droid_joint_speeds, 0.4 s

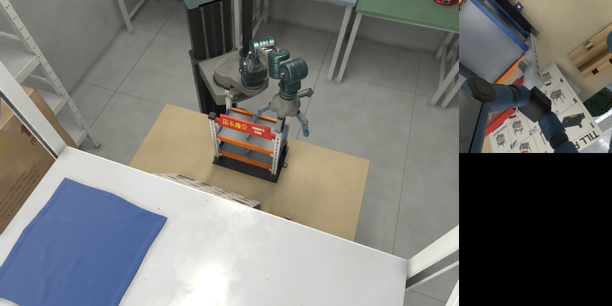R joints -24 35 24 46 -19 107 51, 614 -10 414, 5 -11 -99, 72 -69 11, 19, tips 0 -21 157, 99 0 153, 0 18 156, -99 0 153. Torso joints 585. Base. Camera 1277 -448 1481, -50 17 -85, 39 92 -4

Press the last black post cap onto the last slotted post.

[-0.02, 0.04, -0.02, 0.11, 0.01, -0.08, -0.05, 0.97, 0.000, 0.000, 0.000, 0.003, 0.000, -0.002, 0.000, 0.000, 0.000, -0.003, 0.000, -0.002, 0.000, 0.000, 0.000, 0.000]
